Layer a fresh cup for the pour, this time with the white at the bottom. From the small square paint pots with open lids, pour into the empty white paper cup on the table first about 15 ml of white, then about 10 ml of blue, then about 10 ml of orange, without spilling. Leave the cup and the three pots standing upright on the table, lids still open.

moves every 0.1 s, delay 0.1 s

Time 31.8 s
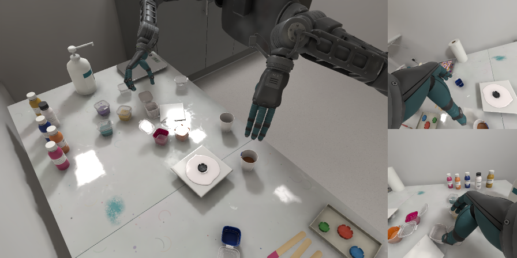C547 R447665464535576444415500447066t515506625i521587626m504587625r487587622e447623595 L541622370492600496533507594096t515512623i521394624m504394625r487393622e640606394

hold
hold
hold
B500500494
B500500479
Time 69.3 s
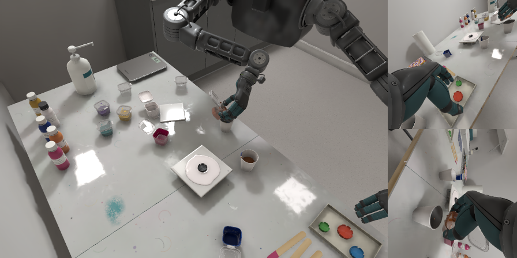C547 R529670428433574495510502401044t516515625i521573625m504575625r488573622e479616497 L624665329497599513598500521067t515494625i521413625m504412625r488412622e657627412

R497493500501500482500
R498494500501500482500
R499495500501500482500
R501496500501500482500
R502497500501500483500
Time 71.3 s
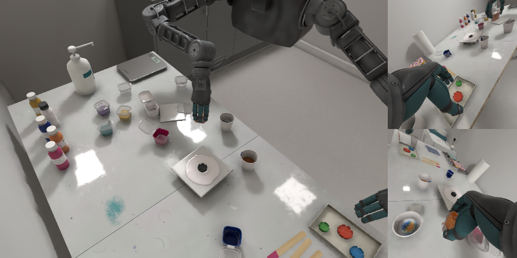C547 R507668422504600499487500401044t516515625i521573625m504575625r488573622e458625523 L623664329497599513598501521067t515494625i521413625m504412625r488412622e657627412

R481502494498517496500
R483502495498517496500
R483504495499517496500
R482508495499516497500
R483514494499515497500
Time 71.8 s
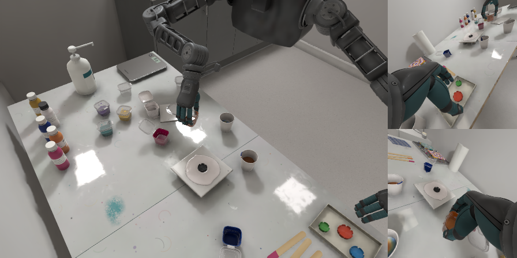C547 R497670418510599495457500410044t516515625i521573625m504575625r488573622e459628524 L624664329497599513598500521067t515494625i521413625m504412625r488412622e656627412

R483524494499512498500
R485532495499508499500
R489532497500505500500
R494526498
R498517499
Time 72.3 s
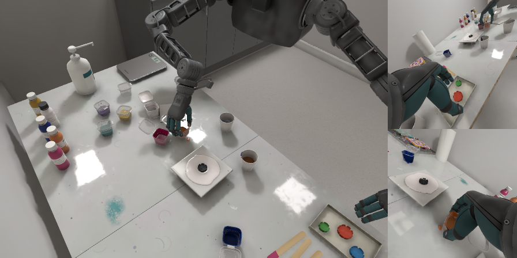C547 R491685416512599493444500417044t516515625i521573625m504575625r488573622e461634524 L624665329497599513598500521067t515494625i521413625m504412625r488412622e656627412

R499510500
R500504500
R500501500500501500500
hold
hold
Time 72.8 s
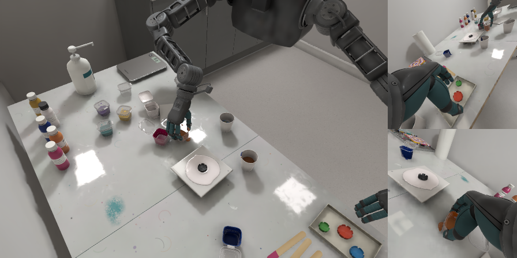C547 R490688416512599492444500417044t516515625i521573625m504575625r488573622e461635524 L624664329497599513598500521067t515494625i521413625m504412625r488412622e656627412

hold
hold
hold
hold
Rt499505499i500498500m501498499r500499500
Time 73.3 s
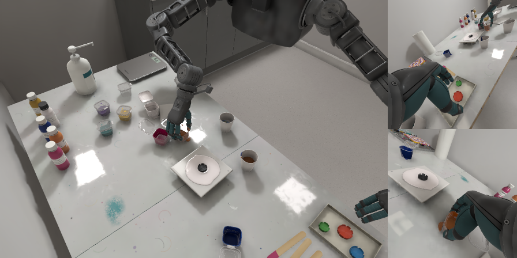C547 R490688416512599492444500417044t516515625i521573625m504575625r488573622e461635524 L624664329497599513598500521067t515494625i521413625m504412625r488412622e656627412

Rt500501500i500499500m500499500r500499500
Rt500498500i500502500m500502500r500502500
Rt500496500i500504500m500504500r500504500
Rt500493500i500510500m500509500r500510500
Rt500489500i500516500m500514500r500515500
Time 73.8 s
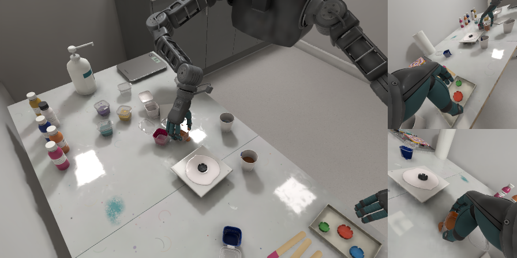C547 R490688416512599492444500417054t515510625i521578626m504580625r487578622e461635524 L624664329497599513598500521067t515494625i521413625m504412625r488412622e656627412

Rt500492500m500511500r500513500
hold
Rt500500499
hold
hold
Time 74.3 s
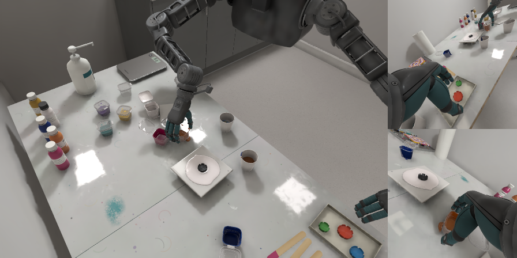C547 R490688416512599492444500417072t515503624i521591626m504590625r487591622e461635524 L624664329497599513598500521067t515494625i521413625m504412625r488412622e656627412

hold
R500498500
R499491501
R497482502
R496473503
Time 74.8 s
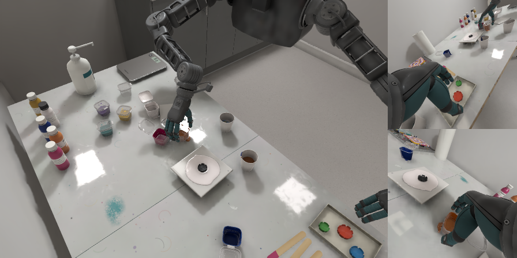C547 R490684416512599492444500417072t515503624i521591626m504590625r487591622e460633524 L624664329497599513598500521067t515494625i521413625m504412625r488412622e656627412

R494466504e493488504
R493461505e493487504
R492458506
R490458507
R489462507
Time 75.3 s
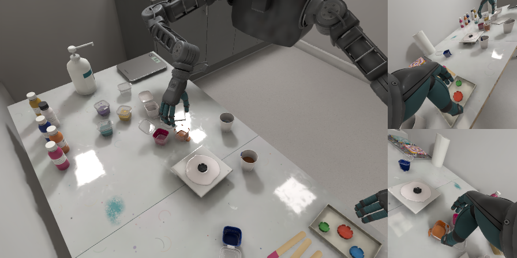C547 R486663419511599492444500417072t515503624i521591626m504590625r487591622e456625527 L624664329497599513598500521067t515494625i521413625m504412625r488412622e656627412

R491470506
R494480504
R498491502
hold
R500500500
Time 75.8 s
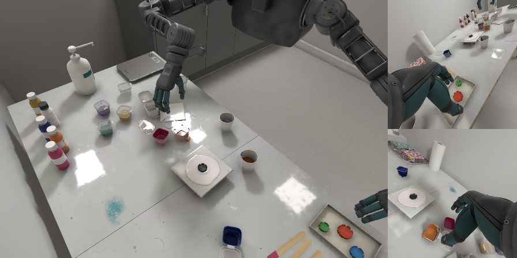C547 R483654421511599492444500417072t515503624i521591626m504590625r487591622e454620528 L624665329497599513598500521067t515494625i521413625m504412625r488412622e656627412

hold
hold
hold
hold
hold
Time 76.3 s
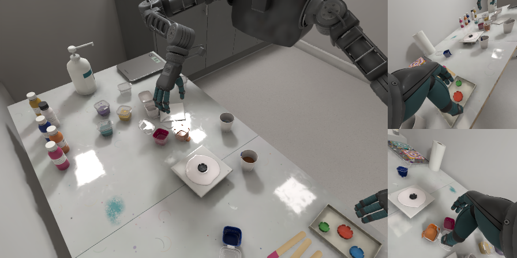C547 R483654421511599492444500417072t515503624i521591626m504590625r487591622e454620528 L624664329497599513598500521067t515494625i521413625m504412625r488412622e656627412

hold
hold
hold
hold
hold
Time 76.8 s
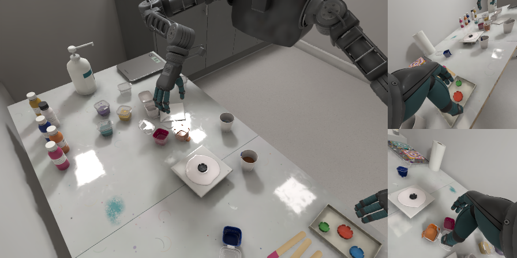C547 R483654421511599492444500417072t515503624i521591626m504590625r487591622e454620528 L624664329497599513598500521067t515494625i521413625m504412625r488412622e656627412

hold
hold
hold
hold
hold
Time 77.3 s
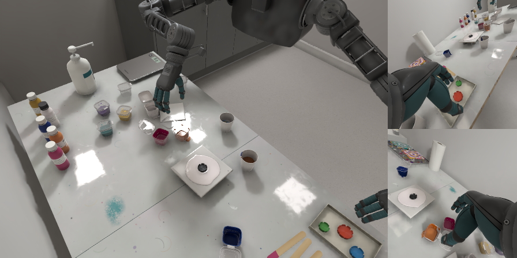C547 R483654421511599492444500417072t515503624i521591626m504590625r487591622e454620528 L624664329497599513598500521067t515494625i521413625m504412625r488412622e656627412

done
